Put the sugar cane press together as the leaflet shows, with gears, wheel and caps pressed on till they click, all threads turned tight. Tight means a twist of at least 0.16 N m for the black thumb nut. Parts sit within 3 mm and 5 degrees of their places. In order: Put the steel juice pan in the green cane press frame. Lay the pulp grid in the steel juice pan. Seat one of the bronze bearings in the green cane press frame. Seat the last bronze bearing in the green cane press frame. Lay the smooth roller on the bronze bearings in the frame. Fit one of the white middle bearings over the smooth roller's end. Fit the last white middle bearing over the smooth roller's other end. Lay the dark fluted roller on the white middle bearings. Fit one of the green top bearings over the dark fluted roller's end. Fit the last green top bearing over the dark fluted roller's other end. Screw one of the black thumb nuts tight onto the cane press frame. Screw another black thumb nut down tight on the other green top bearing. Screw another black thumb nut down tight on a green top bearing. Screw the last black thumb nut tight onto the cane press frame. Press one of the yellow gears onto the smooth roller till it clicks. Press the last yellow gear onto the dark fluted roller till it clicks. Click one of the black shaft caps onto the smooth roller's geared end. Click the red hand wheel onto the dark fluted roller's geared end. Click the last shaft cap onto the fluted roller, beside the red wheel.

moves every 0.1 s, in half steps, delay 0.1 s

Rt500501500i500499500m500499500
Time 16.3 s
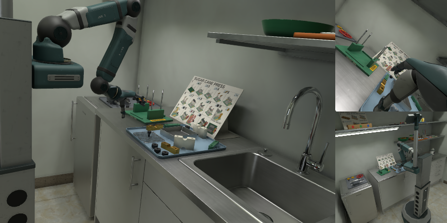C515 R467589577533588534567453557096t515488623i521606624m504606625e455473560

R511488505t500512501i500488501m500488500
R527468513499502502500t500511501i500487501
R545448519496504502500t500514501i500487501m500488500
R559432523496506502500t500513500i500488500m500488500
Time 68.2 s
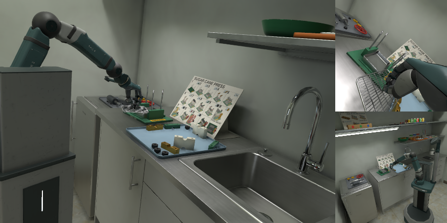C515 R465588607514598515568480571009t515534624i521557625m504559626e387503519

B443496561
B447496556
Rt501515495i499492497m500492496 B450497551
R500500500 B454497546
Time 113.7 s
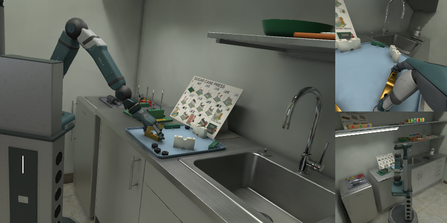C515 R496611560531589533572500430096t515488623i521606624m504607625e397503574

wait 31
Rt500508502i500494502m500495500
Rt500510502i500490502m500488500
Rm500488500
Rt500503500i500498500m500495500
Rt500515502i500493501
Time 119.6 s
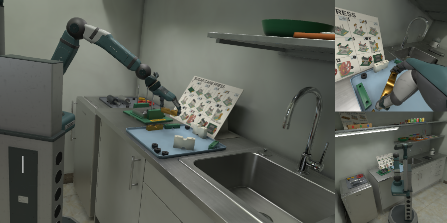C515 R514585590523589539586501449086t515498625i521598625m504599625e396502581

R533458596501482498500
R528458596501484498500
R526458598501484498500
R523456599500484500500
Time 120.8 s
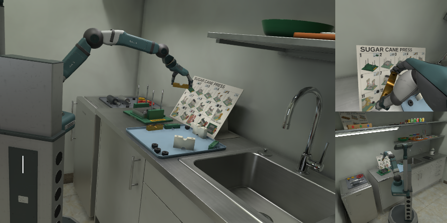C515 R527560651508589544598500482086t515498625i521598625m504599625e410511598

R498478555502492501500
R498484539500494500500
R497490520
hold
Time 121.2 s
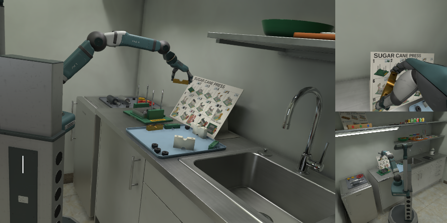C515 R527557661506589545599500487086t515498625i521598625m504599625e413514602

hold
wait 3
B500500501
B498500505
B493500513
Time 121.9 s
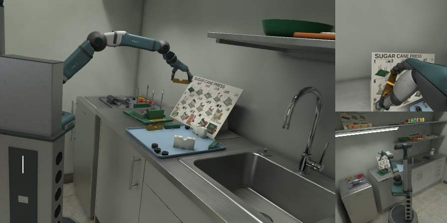C515 R526557662506589545599500488086t515498625i521598625m504599625e413514603

B488500523
R498496499 B483500533
B479499542
B475499550
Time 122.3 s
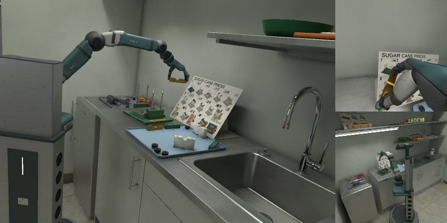C515 R520557667503589545600500494086t515498625i521598625m504599625e410514601

B471499556
R498498499 B467498563
B464498570
B462497574
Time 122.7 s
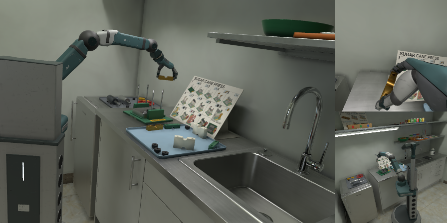C515 R500557680495589545599500510086t515498625i521598625m504599625e404514596

R499496497 B460497578
B459497580
R498498499500500500500 B458497581
B457497582
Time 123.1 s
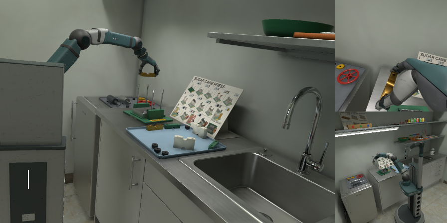C515 R470557691485589543594500533086t515498625i521598625m504599625e396514588

B458497581
B459497580
B461497577
B463497572
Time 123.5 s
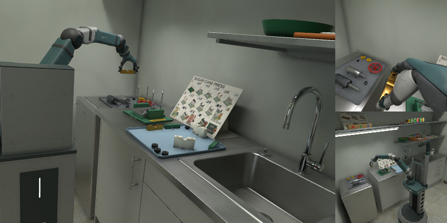C515 R437557695475589538584500555086t515498625i521598625m504599625e390514577

B465497566
R500498500 B468498560
B472498553
B477498545
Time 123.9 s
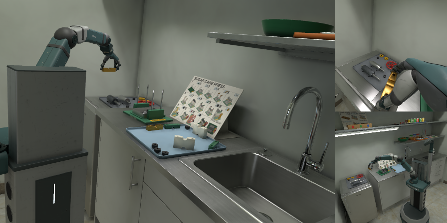C515 R409557692468589532571500571086t515498625i521598625m504599625e387514567

R500498500 B481499537
B485499528
B490499519
R500498500 B495499510
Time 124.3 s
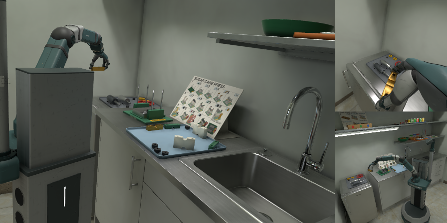C515 R394557688464589528562500578086t515498625i521598625m504599625e386514561

R502498501
R502498501
hold
hold
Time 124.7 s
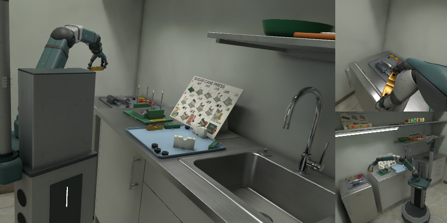C515 R393557688464589528561500579086t515498625i521598625m504599625e387514560

hold
hold
B499500498
B494500488
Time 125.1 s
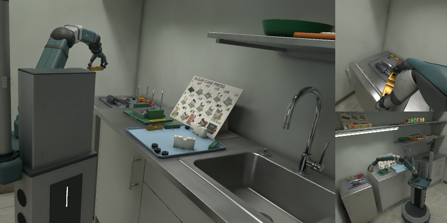C515 R392557688464589528561500579086t515498625i521598625m504599625e386514560

B485500471
R505496496 B475501452
R507496496 B469502437
R506496498 B467502433
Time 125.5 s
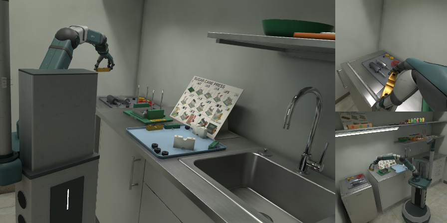C515 R409557684466589530566500575086t515498625i521598625m504599625e395514557

R500498500500500500500 B469502437
B475502448
B484501465
R494498501t504545496m500482500
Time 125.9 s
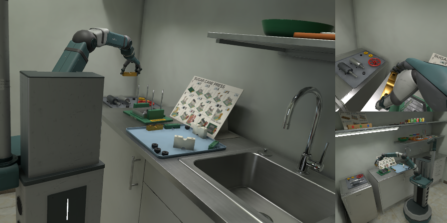C515 R452557669472589535578500563086t515498625i521598625m504599625e415514547

R492498502
hold
hold
hold
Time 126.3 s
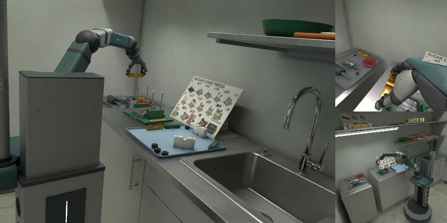C515 R456557667473589536580500561086t516497625i520598625m504598625e417514546

hold
hold
hold
Rt501546496
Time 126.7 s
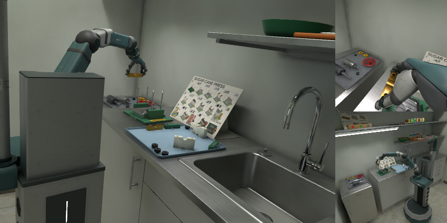C515 R456557667472589536579500561086t516497625i520598625m504598625e417514546

B494500504
B481500512
B468499520
B464499522
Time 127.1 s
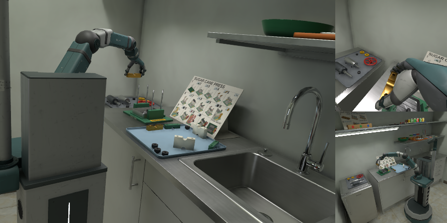C515 R455557665472589535578500563086t515497625i520598625m504599626e418514543

B472500517
hold
hold
hold
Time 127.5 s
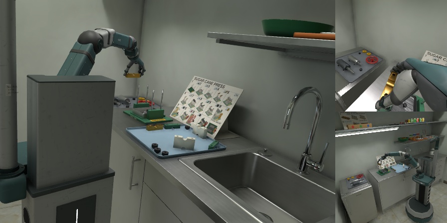C515 R454556659470589534575500566086t515497625i520598625m504599626e423514535

hold
hold
hold
R503500501
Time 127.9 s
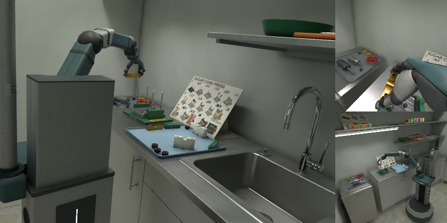C515 R454557659470589534575500566086t515497625i520598625m504599626e422514535

R527508504500504500500
R552516509500506500500
R564522512499508498500
R566524511499508498500
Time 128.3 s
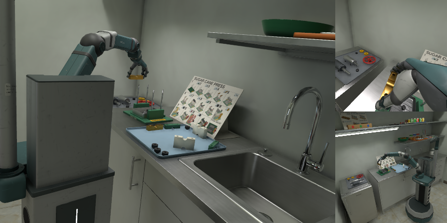C515 R461559661471589535577500563086t515497625i520598625m504599626e425517538

R553518507502506499500
R538512505502504499500
R521504501
hold
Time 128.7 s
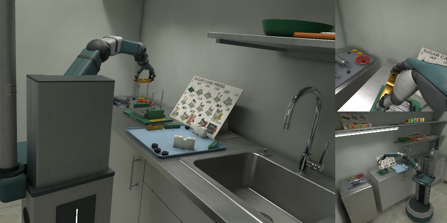C515 R471563663473590536580499560086t515498625i520598625m504599626e429522542

hold
R501496497500500500500
hold
R502498499
hold
Rt501545496
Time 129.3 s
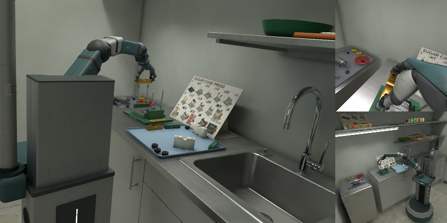C515 R471563663474590536580499560086t515497625i520598625m504599626e430522542

hold
R499502498
R499506498
R501508497
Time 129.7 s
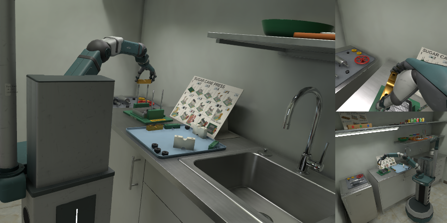C515 R471564663474590536580499560086t514498625i520598625m504599626e430522542

R502508499
R502508499
R500510500
R499510498
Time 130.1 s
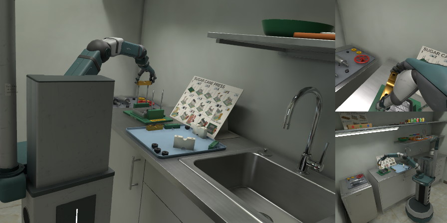C515 R471567663474590536580499560086t514498625i520598625m504599626e430522542

R499510498
R502508499
R502508499
R499510498
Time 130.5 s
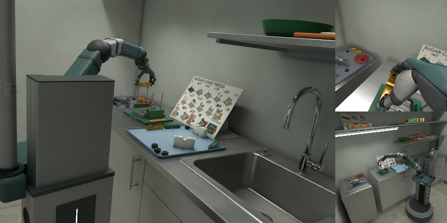C515 R471569663474590536580499560086t514498625i520598625m504599626e430522542

R499510498
R499508498
R502508499
R502506499
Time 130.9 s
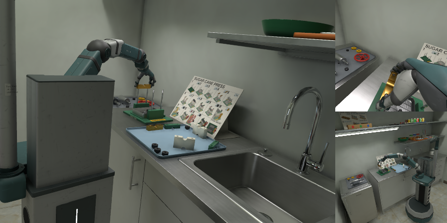C515 R471572663474590536580499560086t514498625i520598625m504599626e430522542

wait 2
R499498498
hold
R499508498
R501526497
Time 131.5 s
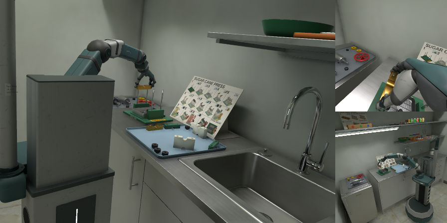C515 R471573663474590536580499560086t514498625i520598625m504599626e430522542

R502542499
R502548499
R502548499t503545496
R499548498
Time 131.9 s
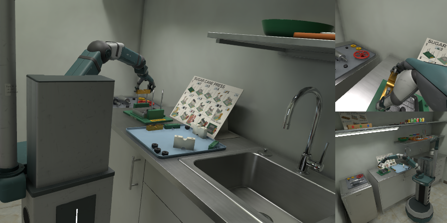C515 R471581663474590536580499560086t514497625i520598625m504599626e430523543

R499546498
R499542498
R501536497
R502526499
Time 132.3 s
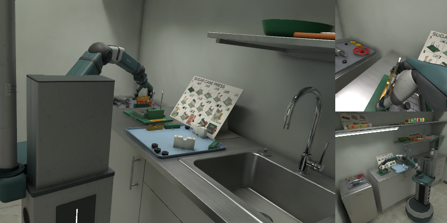C515 R471591662474590536580499560086t515497625i520598625m504599626e431525544

R502514499
hold
R499500498
hold
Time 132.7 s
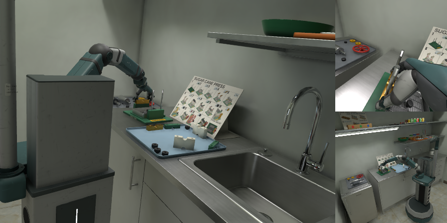C515 R472595662474590536580499560086t515497625i520598625m504599626e431526545

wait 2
R502502499t501534499i500476502m500487500
Rt500512501i500492501m500495500
Rt500499500i500501500m500501500
Rt500497500i500503500m500503500
Rt500496500i500505500m500505500
R500500500t500493499i500506499m500507500
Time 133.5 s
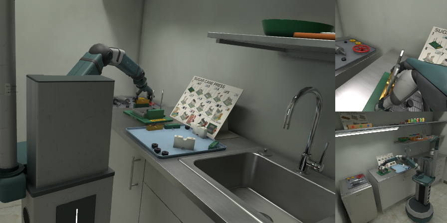C515 R472595662474590536580499560092t515494624i521601625m504601626e431526545

Ri500505499m500505500
hold
Rt500499500i501502499
hold
R503496496i501502499
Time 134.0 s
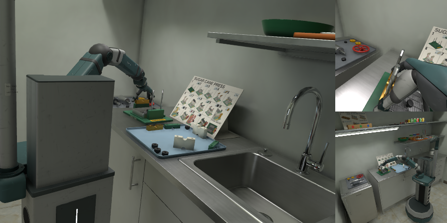C515 R472595662474590536580499560096t515487623i521606624m504606626e431526545

R514482479500504500500
R527464461500506500500
R528436459500506500500i500503499
R522414469500504500500i500502499
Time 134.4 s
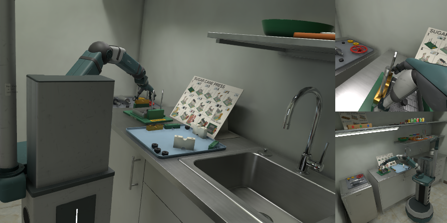C515 R474591658475590537581499558096t515488623i521604625m504606626e431523542

R510400484
R497396499499498498500
R474412515498488492500
R454438528495476487500
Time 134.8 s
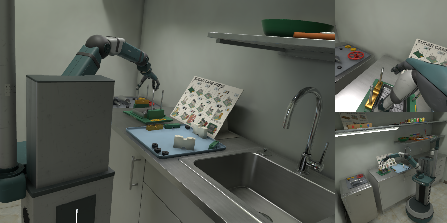C515 R477571655476590537582499557096t515488623i521602625m504607626e430517536

R439472535495470482500
R433498536495468480500
R429514536495468482500
R426522535497468481500
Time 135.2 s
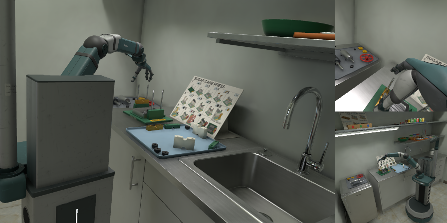C515 R466564661480594529569492572096t515488623i521602626m504607626e427519539

R427526533497468481500
R426524531497468481500
R425524529497468481500
R424526527497470481500
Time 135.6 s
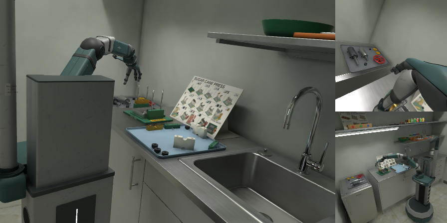C515 R451569667488597523548486586096t515488623i521602626m504607626e423521544

R423524526499470480500
R422524524499468480500
R421526522499468480500
R421524520501468479500
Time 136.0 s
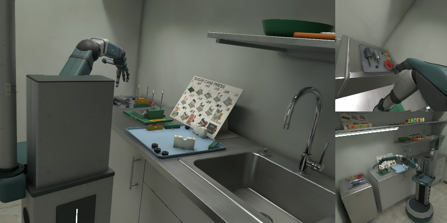C515 R435574673498598519525482595096t515488623i521602626m504607626e417524547

R421524518501470479500
R421524516501470479500
R420526514501470479500
R417526513501470479500
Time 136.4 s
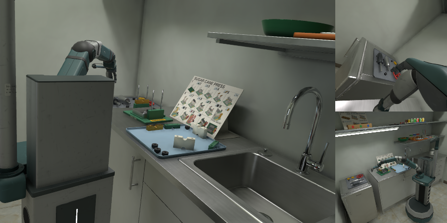C515 R419580677509598520499480598096t515488623i521602626m504607626e412526550

R418526510501470479500
R420526509503470479500
R419524508503470480500
R415524505503470480500
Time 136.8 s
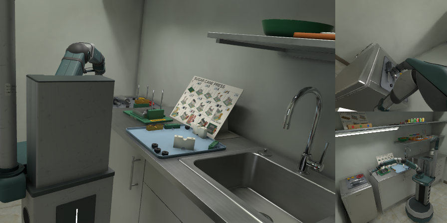C515 R403585679519595524473481594096t515488623i521602626m504607626e405529552

R416526502505470479500
R418528501505470479500
R417526500505470479500
R416526498505470479500
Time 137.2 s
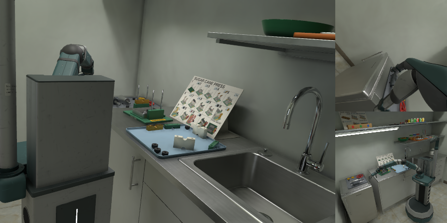C515 R386590681527591533450484585096t515488623i521602626m504607626e399531554

R415526496505470479500
R416526493505470479500
R417526491508470480500
R420526489508472480500
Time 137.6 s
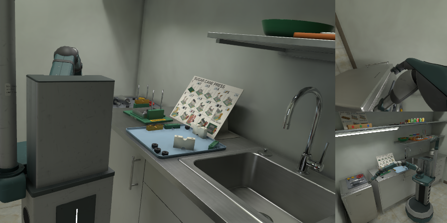C515 R369596680532584543430491571096t515488623i521602626m504607626e392534555

R429522489507474483500
R439518491506480486500
R453514492504484489500
R466510495503488492500
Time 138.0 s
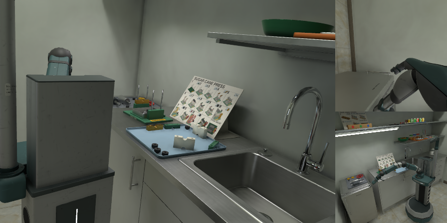C515 R354600679534578553418497556096t515488623i521601626m504607626e386536555

R482506496
hold
R497498499500500500500
hold
